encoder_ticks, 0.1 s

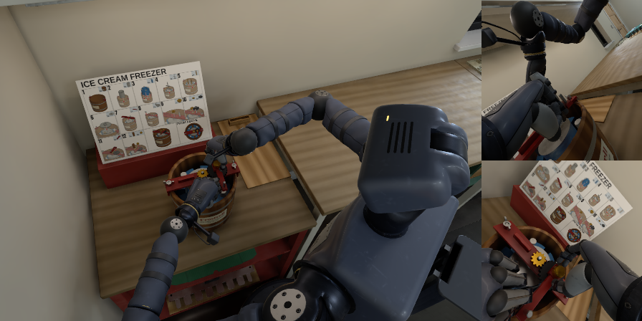R joints 76 28 -82 112 42 -97 90, 530 -69 250, 0 0 -100, 98 -22 0, 35, tips 15 22 124, 24 72 126, 6 72 126, -10 40 66, -22 39 59. L joints 54 48 -78 109 138 -18 -77, 463 -5 229, 14 -66 -74, -17 72 -67, 0, tips 21 -43 80, 18 -45 123, 6 -44 74, -10 -40 67, -22 -39 60. Torso joints 724. Base. Camera 101 396 1063, 36 -51 -78, -76 -64 6
2918,2369,1117,3318,2528,940,3072,35,15,22,124,24,72,126,6,72,126,-10,40,66,-22,39,59,2660,2595,1165,3286,3613,1844,1170,0,21,-43,80,18,-45,123,6,-44,74,-10,-40,67,-22,-39,60,724,0,0,2048

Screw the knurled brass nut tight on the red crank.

2918,2390,1117,3329,2532,983,3019,37,15,21,124,24,73,126,6,73,126,-10,40,65,-21,39,59,2669,2593,1156,3292,3607,1853,1179,0,22,-45,81,18,-46,123,6,-43,75,-10,-40,66,-22,-39,61,724,0,0,2048
